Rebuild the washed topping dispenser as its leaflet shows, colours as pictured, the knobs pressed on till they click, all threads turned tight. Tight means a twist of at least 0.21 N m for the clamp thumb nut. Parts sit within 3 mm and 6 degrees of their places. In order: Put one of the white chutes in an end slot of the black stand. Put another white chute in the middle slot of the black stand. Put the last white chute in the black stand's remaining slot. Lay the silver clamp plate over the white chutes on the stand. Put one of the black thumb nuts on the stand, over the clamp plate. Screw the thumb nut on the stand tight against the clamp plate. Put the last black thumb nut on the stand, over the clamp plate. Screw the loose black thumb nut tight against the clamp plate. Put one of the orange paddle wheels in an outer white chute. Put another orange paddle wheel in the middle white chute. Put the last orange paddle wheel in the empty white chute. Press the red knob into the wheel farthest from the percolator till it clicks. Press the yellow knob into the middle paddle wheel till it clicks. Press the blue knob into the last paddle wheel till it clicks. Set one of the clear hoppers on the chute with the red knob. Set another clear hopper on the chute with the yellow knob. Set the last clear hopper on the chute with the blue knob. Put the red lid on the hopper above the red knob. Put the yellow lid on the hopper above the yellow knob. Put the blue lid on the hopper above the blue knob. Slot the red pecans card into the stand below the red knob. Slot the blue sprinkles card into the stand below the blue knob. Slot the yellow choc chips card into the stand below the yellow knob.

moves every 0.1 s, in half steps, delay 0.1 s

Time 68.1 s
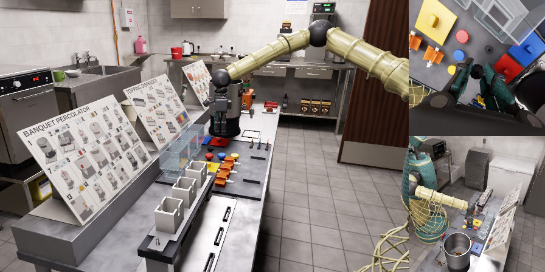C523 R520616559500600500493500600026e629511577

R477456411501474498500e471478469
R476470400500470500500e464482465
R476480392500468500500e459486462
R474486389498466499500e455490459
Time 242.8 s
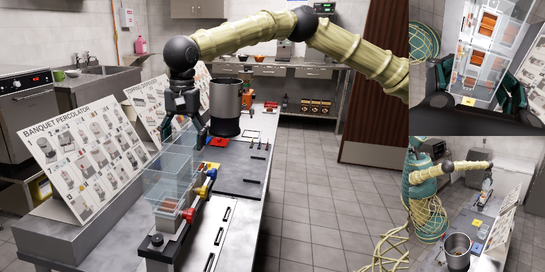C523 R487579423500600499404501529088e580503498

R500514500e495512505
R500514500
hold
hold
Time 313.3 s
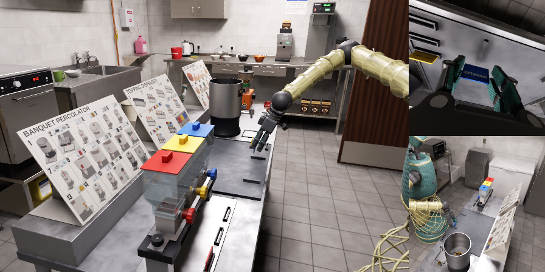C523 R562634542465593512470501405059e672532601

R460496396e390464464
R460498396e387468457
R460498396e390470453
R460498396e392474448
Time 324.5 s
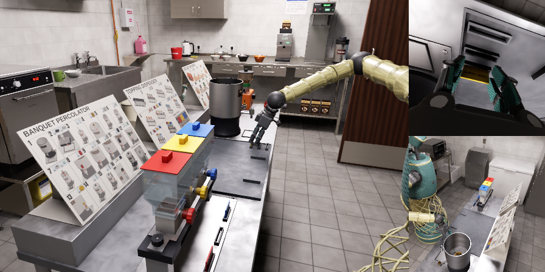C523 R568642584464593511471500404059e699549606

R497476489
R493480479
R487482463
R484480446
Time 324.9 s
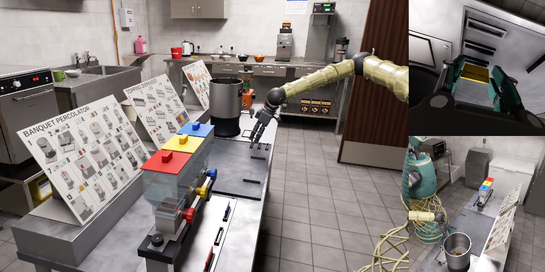C523 R567637581464593511470500404059e697548605

R478480428
R474480412
R469486402
R468492396e413454484
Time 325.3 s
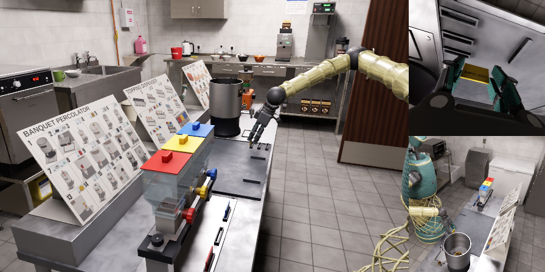C523 R562633565464593511470500405059e684537604

R466494395e406458478
R468494396e405460474
R466494395e405460470
R469494392e402464465
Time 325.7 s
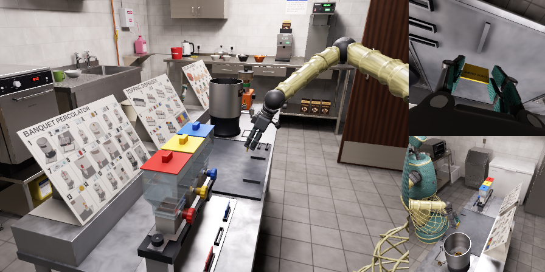C523 R555632543465593511470500405059e663528598

R467494393e403468461
R468494396e403470455
R468496396e404474451
R466494395e405478447
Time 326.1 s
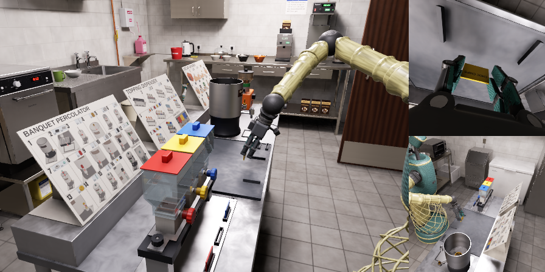C523 R548631520465593511470500405059e641522588

R466494395e408480444
R468494396e409486438
R470496396e412486434
R468496396e415488431
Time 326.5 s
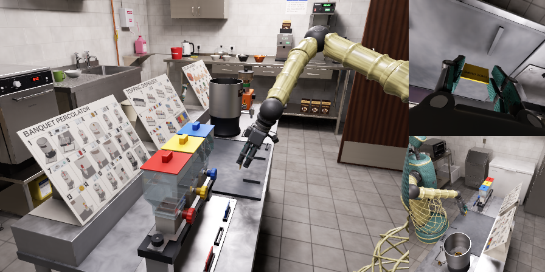C523 R541630497465593511470500405059e621518574

R468494396e420490428
R468494396e423494425
R468494396e427496424
R468494396e429498418
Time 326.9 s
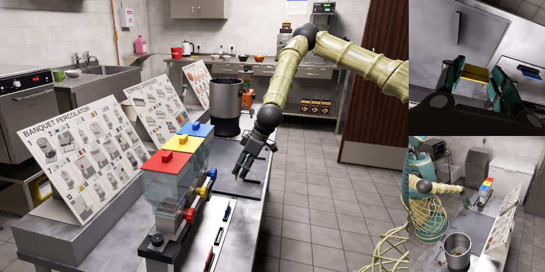C523 R534629475465593511470500405059e604516558

R468496396e433498417
R466494395e438500417
R468494396e442504416
R470496396e447506415
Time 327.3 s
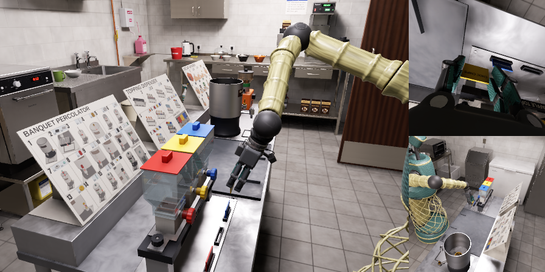C523 R528628455465593511470500405059e593516544

R468496396e451506414
R468498398e455510415
R470506405e458516418
R474516414e463520423
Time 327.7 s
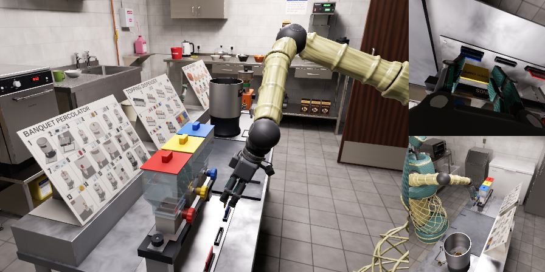C523 R521628430465593511470500405059e580518520

R478524428e469524433
R484530444e474528449
R489532464
R493530479
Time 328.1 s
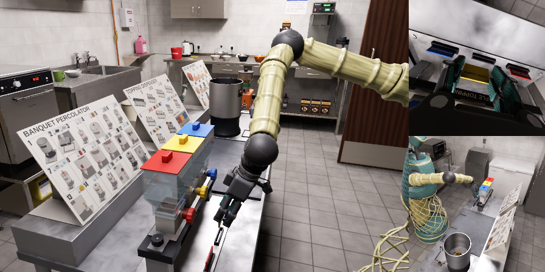C523 R517633417465593511470500405059e575522510

R498524491
R499514498
hold
hold
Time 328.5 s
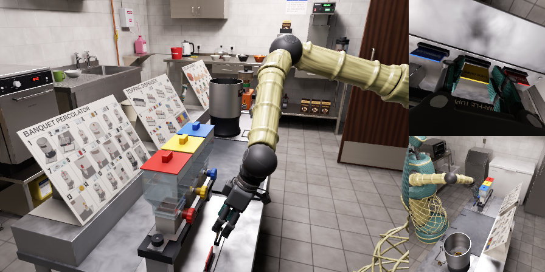C523 R516638414464593511471500404059e573525506

hold
hold
hold
R502500501
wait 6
R499508502
R499516502
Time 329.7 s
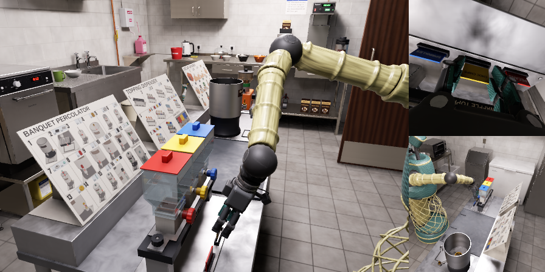C523 R516638414464593511471500404059e573525507

R499520502e496518501
R500518500
R500518500
R502516501
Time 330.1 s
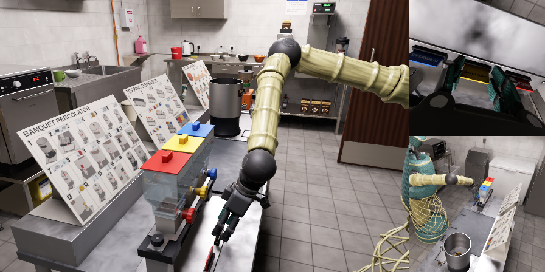C523 R516642415464593511471500404059e572528506

R502510501
hold
hold
R500502500501500498513
hold
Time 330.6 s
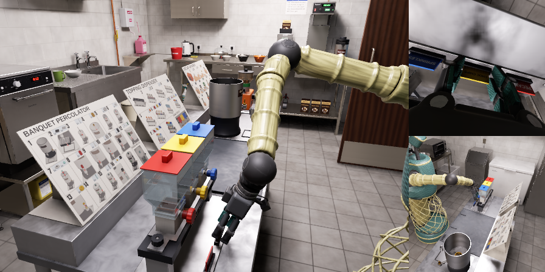C523 R516644415464593511471499404059e572529506

hold
hold
hold
hold
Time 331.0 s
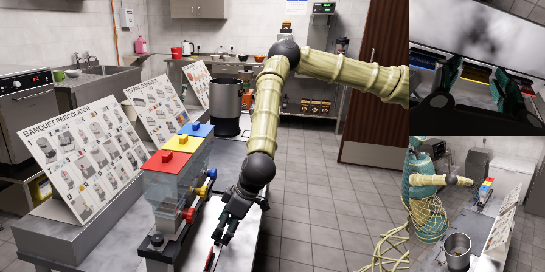C523 R516644415465593511471500404072e572529506

R506488500
R515478498
R530466498e509476511
R542460497500500500540e511472511
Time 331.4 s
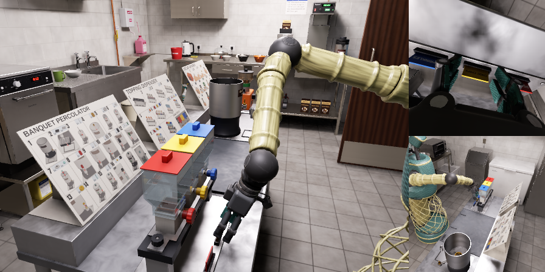C523 R518641414465593511471500404072e573527506

R555452496e515462514
R564444495e519454515
R569446496e519454514
R566454500e518460511
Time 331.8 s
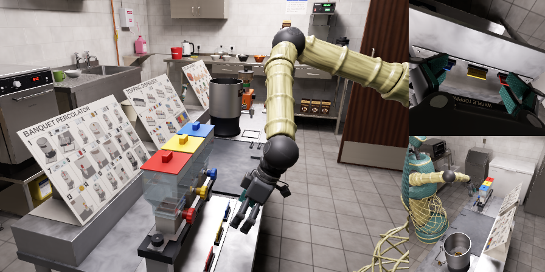C523 R532629414464593510471499404112e577517510

R558462499e516466509
R550468499e514474504
R536476497e510480503
R525484499e506486502
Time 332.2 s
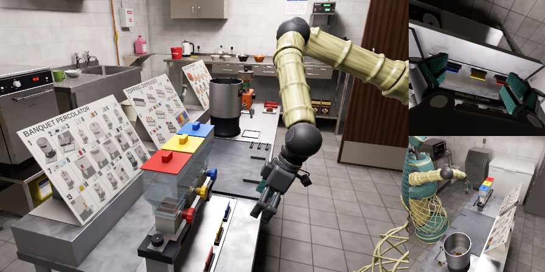C523 R543621414464593511471499404112e580510512

R515492500e504492501
R506496500e502496501
R504498499e501500498
R502498499e501500498
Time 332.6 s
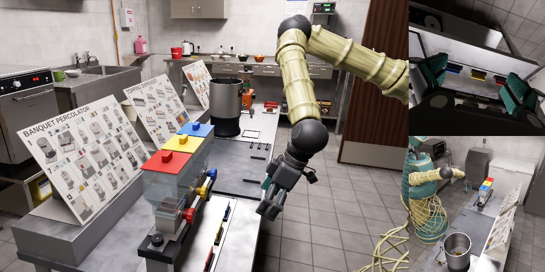C523 R545620414464593511471500404112e581509512

hold
hold
hold
hold
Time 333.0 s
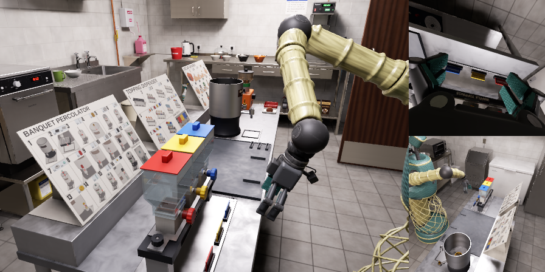C523 R545620414465593511471500404112e581509512

hold
hold
hold
hold
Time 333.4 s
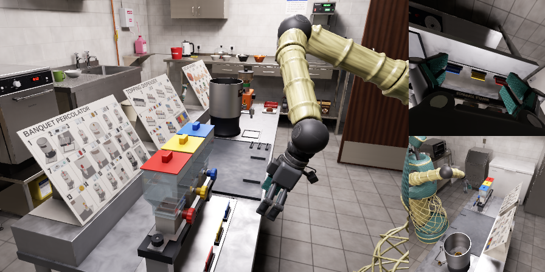C523 R545620414465593511471500404112e581509512

done
